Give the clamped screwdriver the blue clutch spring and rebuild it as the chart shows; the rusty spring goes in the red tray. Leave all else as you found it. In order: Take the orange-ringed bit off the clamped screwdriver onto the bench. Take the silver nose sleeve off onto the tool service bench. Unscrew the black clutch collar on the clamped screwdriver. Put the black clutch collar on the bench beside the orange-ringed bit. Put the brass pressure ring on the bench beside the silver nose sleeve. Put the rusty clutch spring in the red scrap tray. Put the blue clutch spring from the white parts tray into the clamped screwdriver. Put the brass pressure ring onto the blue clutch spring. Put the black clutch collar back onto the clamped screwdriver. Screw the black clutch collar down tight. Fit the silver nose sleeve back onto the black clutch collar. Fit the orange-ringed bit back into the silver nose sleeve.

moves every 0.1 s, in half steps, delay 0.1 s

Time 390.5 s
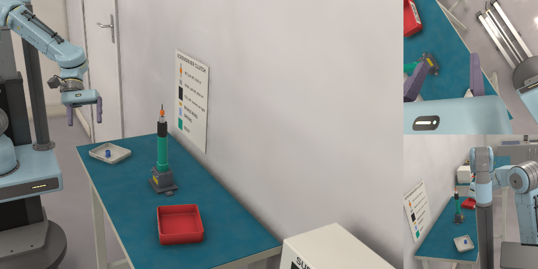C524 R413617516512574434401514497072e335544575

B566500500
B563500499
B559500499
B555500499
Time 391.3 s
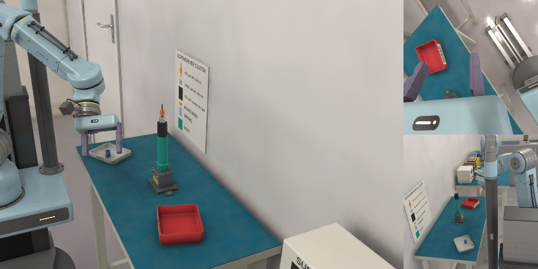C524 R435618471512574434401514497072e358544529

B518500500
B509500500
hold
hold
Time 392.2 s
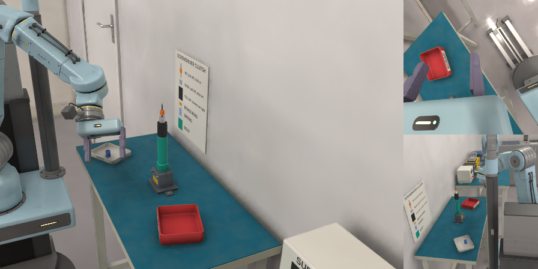C524 R437617466512574434401514498072e362544522

R477502534503540508461
R468504550506560506500
R464504562508574507500
R459504567507582509500
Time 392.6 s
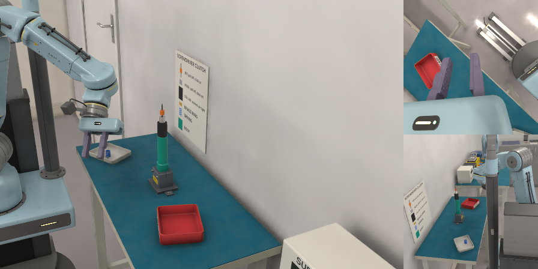C524 R433618473490576436404509526024e367544523

R459504569505584508500
R459504569503586508500
R459506569503586508500
R459506569501584508500
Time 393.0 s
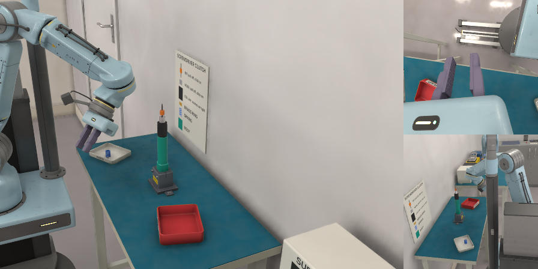C524 R424619487452577458437503578025e376547525

R461504567502586506500
R461504567502586504500e498500500
R463504564502584502500e484494501
R465502564500584502500
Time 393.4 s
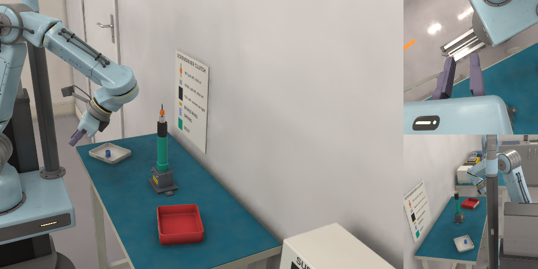C524 R416620502434575497495500600025e378548525

R468502560500584504500
R474502556502584504500
R482498551504586504500
R493496544506584504500
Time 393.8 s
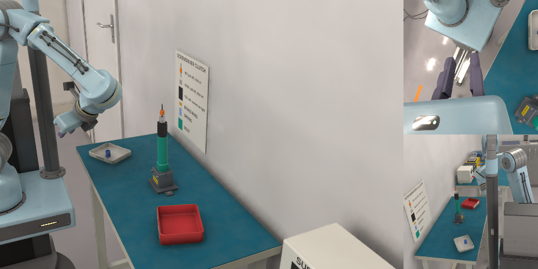C524 R409621516444574536555501584025e370545524

R503494536510582507500
R516490531514584507500
R531488520518582505500
R547484511522580504500
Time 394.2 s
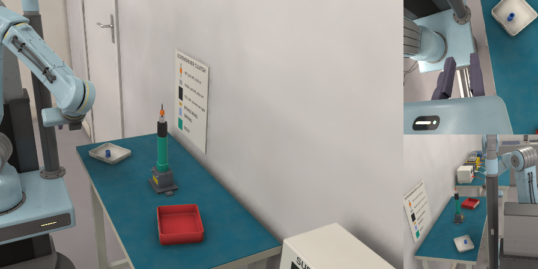C524 R409620524474569568593500536025e360543521

R568480497528576502500
R583474486530570498500
R596474475531560492500
R600472469531554488500
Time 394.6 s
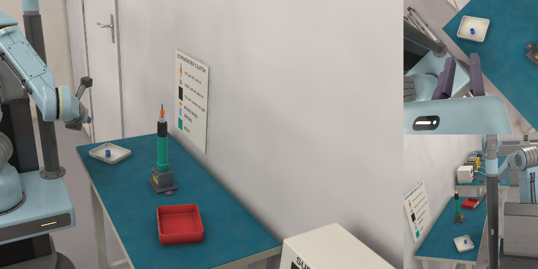C524 R423615525517553583598500480025e358543519

R603474463531550486500e558510504
R603472463529546484500e560514506
R603474465525544482500e556514506
R601472465526544478500e552514508
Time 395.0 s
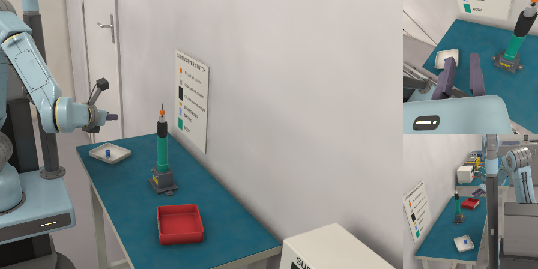C524 R445609518551531580584501446025e369545520

R594478475520540479500
R583486488515532485500
R560492504509518491500
R537500513502508494500
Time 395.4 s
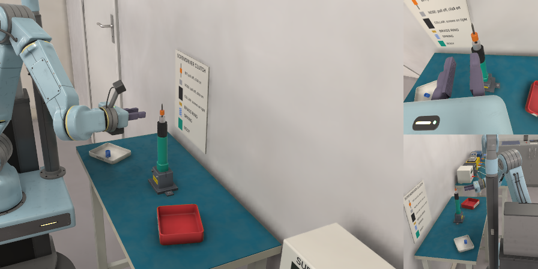C524 R465604513575511565566501425025e379548522

R517500509
hold
hold
hold
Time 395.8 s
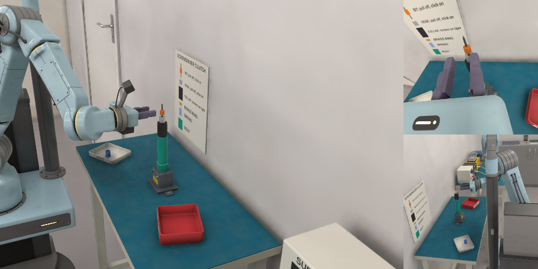C524 R470604515577509563563500423025e382549524

R508504505
R515510511
R525512520
R527510522
R525508520
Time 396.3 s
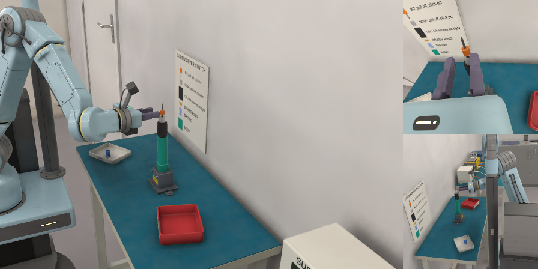C524 R473606517577509563563500422025e385550525

R517504513
R508500507
hold
hold
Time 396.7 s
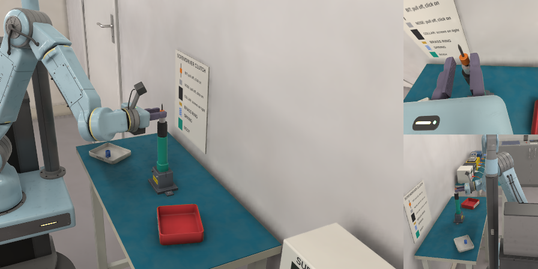C524 R477607520577509563563500422025e387551526

R498500502500500502476
R496500504
hold
R500500502
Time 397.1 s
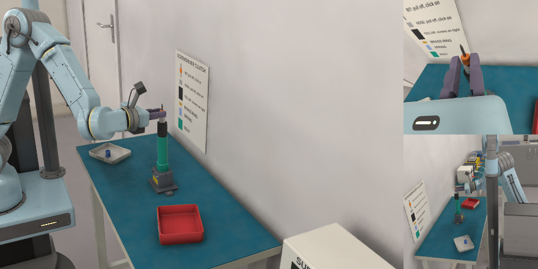C524 R477607520577509563563500422013e386551526

hold
hold
R500494500
R500484500
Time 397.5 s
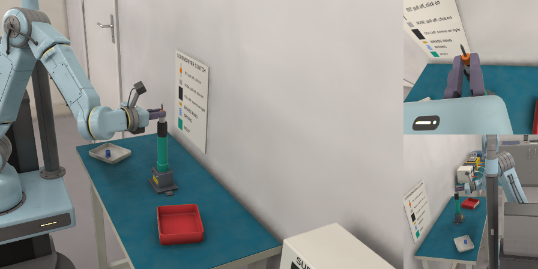C524 R477607520577510563563500423012e386551526

R500462500502500498500
R494444502500500500500e462484503
R462456503491502509500
R425472505485504519500
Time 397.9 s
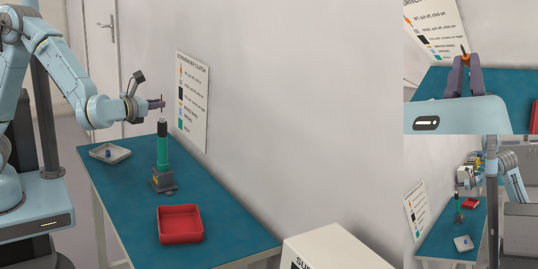C524 R475599521577511563563500422012e381549527

R403484505480504525500
R401496507478504530500
R419514512475506534500
R441530518473506536500
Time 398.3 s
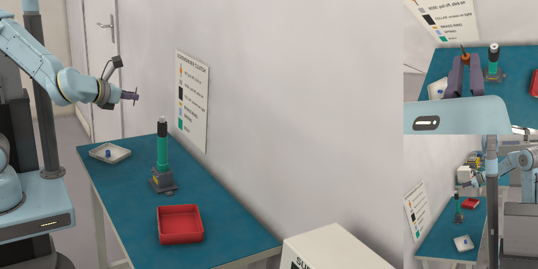C524 R455596522575534557560501420012e352542520

R460542523473508538500
R486556527473510540500
R512574533473512542500
R527586538471512546500
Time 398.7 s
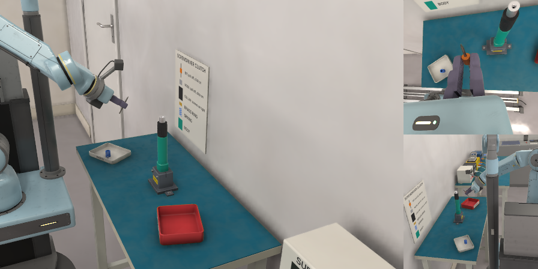C524 R449607528564565542555500416012e341542517

R531590542472512548500
R537594543472514548500
R535594541474514548500
R535594543474514550500
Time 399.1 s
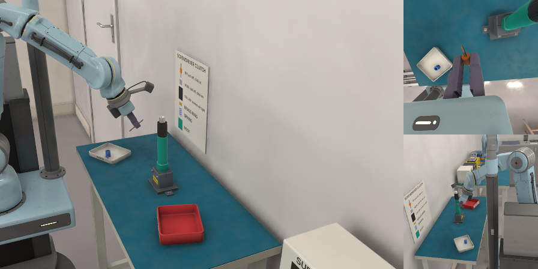C524 R457626537539590521546500411012e361543527

R535592543476514550500
R535590541479512547500e622564583
R533590536481510545500
R522586530486508533500
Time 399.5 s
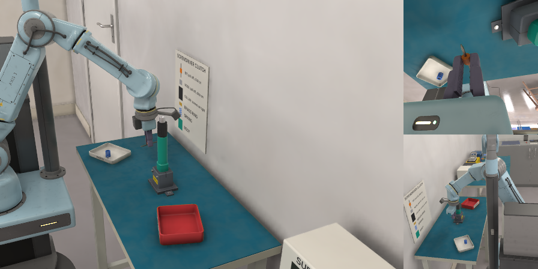C524 R465646546504600502537501407012e388554543

R513582515493504518500
R504564506498502506500
R502548502
R500532500
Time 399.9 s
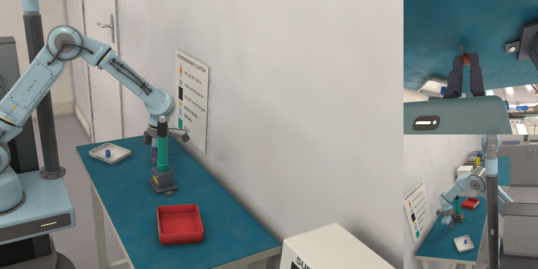C524 R467663549491600497534500406012e403566552

R500522498
R498512500
hold
hold
R500504500
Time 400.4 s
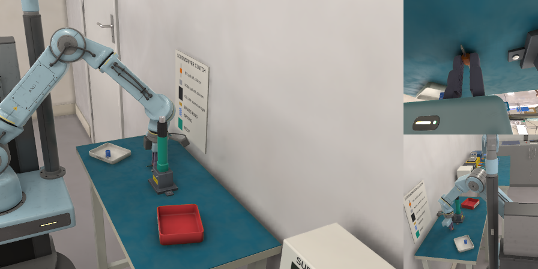C524 R467666549492600497534500406012e405567552

R500502500
hold
R500500500
hold
hold
R498500500500500500513
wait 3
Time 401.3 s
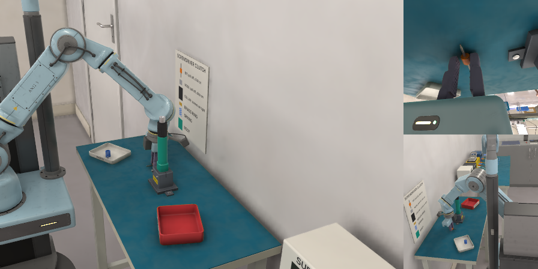C524 R467666549492600497534500406024e405567552

R502498498
R502498496
R502492496
R500480498
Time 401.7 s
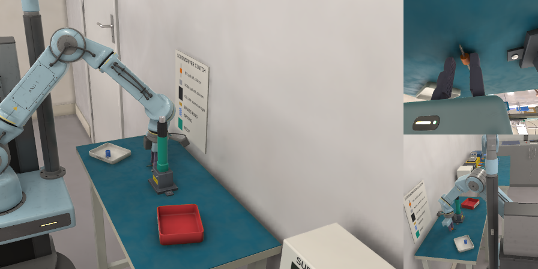C524 R467665549492600497534500406025e405567552

R498460494502498498500
R497436486502496494500
R494420473505494488500
R489412463507492482500
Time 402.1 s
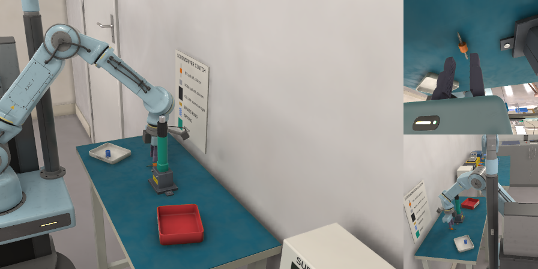C524 R467657547494600498536500407025e401563550

R487410453509492481500
R487410451510490479500
R487408451510490479500
R487408453510490479500
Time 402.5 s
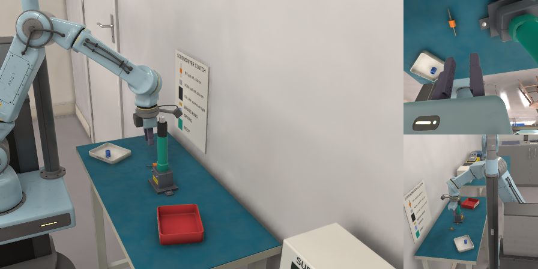C524 R465637538508600504542500409025e386552539

R493412451512488477500
R504412448516486473500
R516416445518484469500
R526418444523484466500
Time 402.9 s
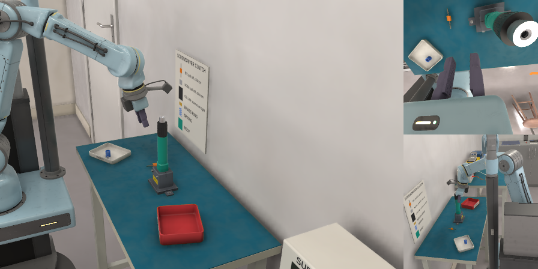C524 R463617527525596515550500413025e372546529

R535436452522484468500
R545462463522484472500
R543490483516488479500
R530510498
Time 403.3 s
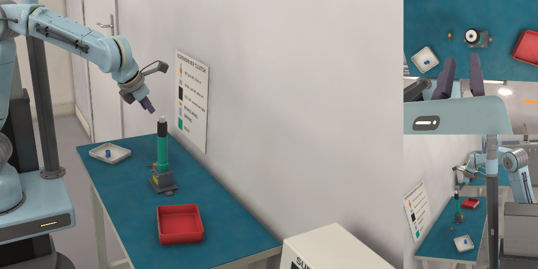C524 R470603516544583534560501420025e371546523

R514514507502498496500
R506510504
R500504500500500500500
hold
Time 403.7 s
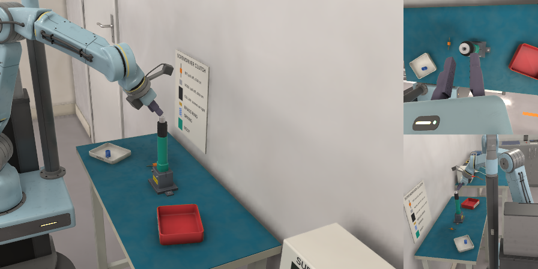C524 R474605516547580538563500422025e375547522

hold
R506506504500500500504
R510512507
R513520511
R515522511
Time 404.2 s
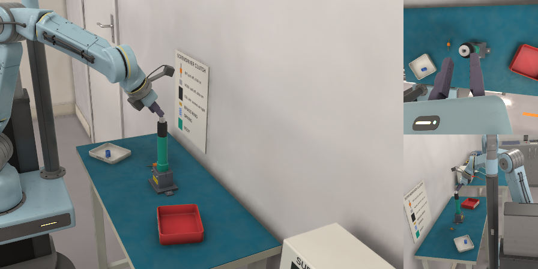C524 R475607517547580538563500422029e376547523

R513520511
R510514507
R504508504
hold
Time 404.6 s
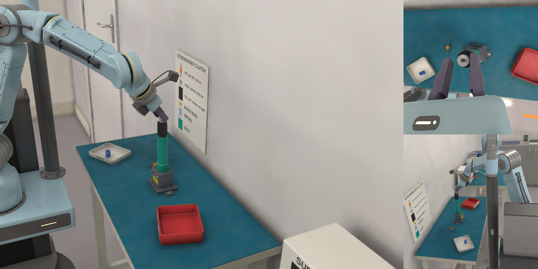C524 R478611519547580538563500422029e379548523

R500500500
hold
R500500500500500500471
R498500502
R498500504
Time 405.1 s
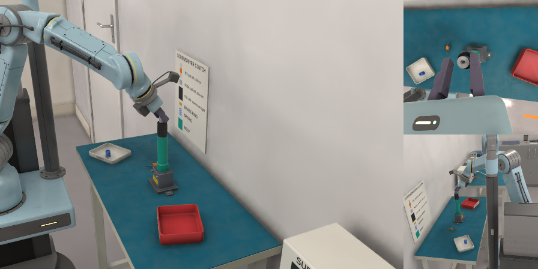C524 R478611519547580538563500422027e379548523

hold
R500500500
hold
R500498500
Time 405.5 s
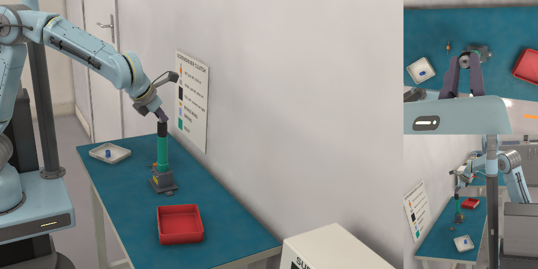C524 R478611520547580538563500422017e379548523

R500494498
R498486498
R496464496
R491448489500502500500
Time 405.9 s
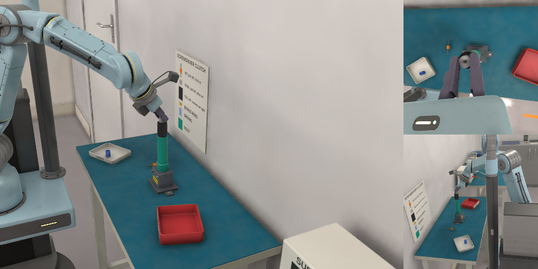C524 R478611520546581538563500422017e379548523

R470466468502506498500
R460532449500506500500
R456566449500506500500
R457578459500506500500
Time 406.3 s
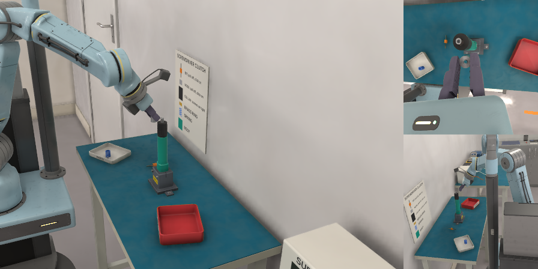C524 R471610512548580536560500420016e374546522

R470590476500506500500
R480598493500506502500
R486604503500504502500e538512501
R488602503500504500500e546516501
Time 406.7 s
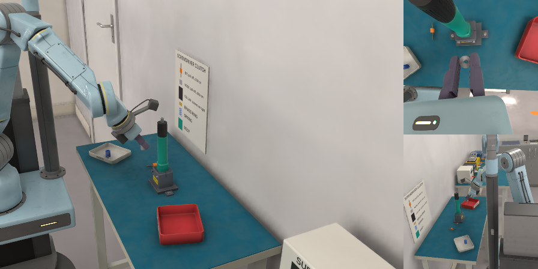C524 R465630508549580534557500418016e375547520

R490598505
R492596505500502500500
R494588504500502500500
R496576502
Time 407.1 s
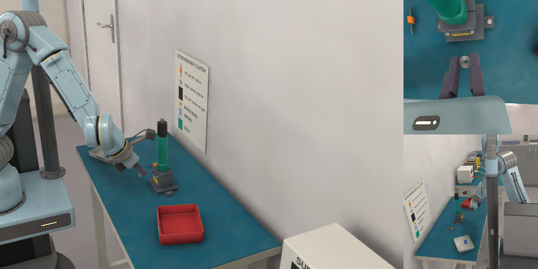C524 R463652509550580533555500417016e386551519

R498556500
R500540500
R500526500
R500518500
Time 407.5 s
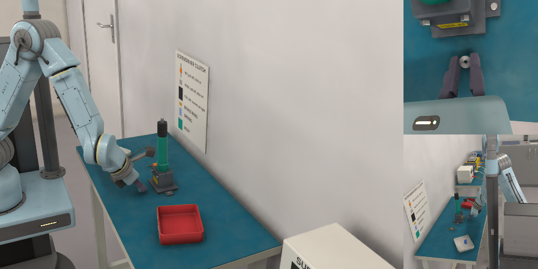C524 R462664509550580533555500416016e395556516

hold
hold
R500502500500500500525
R500500500
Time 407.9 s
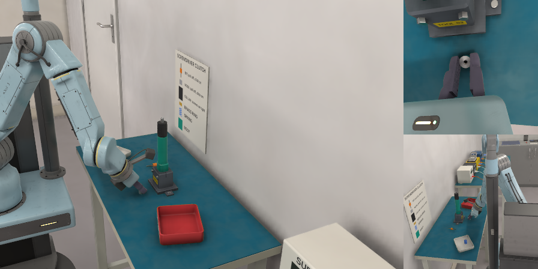C524 R462665509550580533555500416016e397557516

R502498498
R502496496
R502486498
R500468500
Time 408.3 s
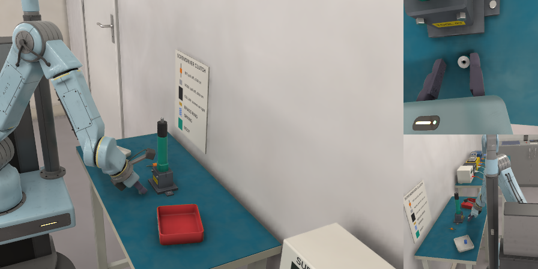C524 R463664509550580533555500416042e397557516

R500442502498502502500
R500418502498504504500
R500402504498506504500
R500396506498506506500
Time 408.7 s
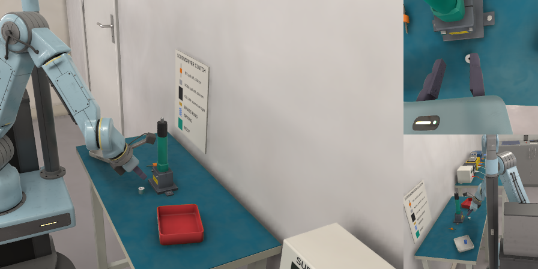C524 R463650509550581531553500415042e388552518

R502394506495506508500
R502396506495508508500
R504410506495518512500
R507424509493526516500
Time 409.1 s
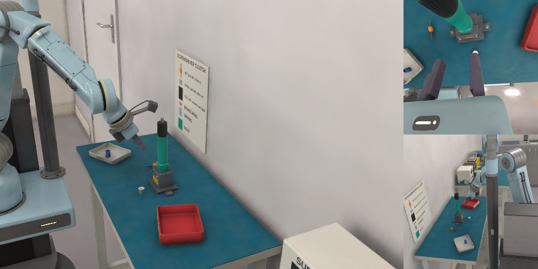C524 R463627510547584526548500412042e373546522

R511434509493532518500
R514448507492538522500
R515460509492544526500
R517466511494550528500e536510535
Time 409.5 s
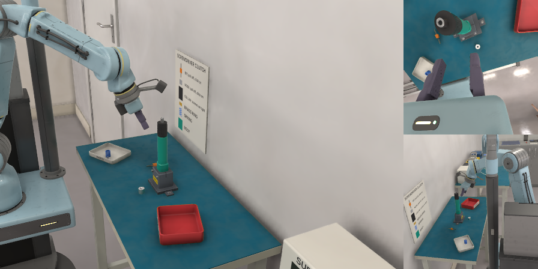C524 R466613512539592510524501403042e369545526

R519468511498558532500
R523470514501564536500
R525474514505568538500
R521490514508560535500
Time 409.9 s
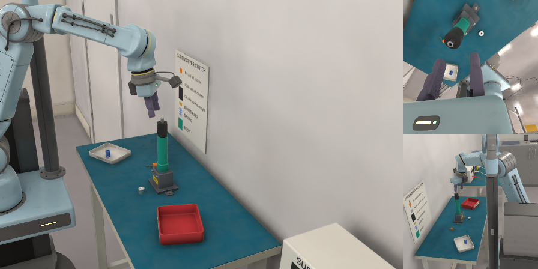C524 R470606515516599497478501402042e380549534

R515524509508544525500
R510550505507528515500
R504562502504512506500
R500558500
